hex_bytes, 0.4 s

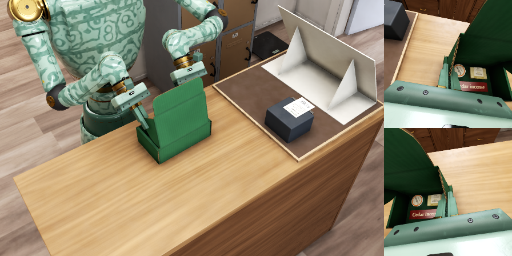R -144 917 889, 49 69 -53, -72 -1 -69, 2. L 23 929 1011, 37 69 -61, -86 2 -50, 2. Base. Camera 1052, 0 72 69, 100 0 0

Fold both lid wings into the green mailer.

70F780825683AD6A10FFF71F88083097DADB5E2FEE800800800
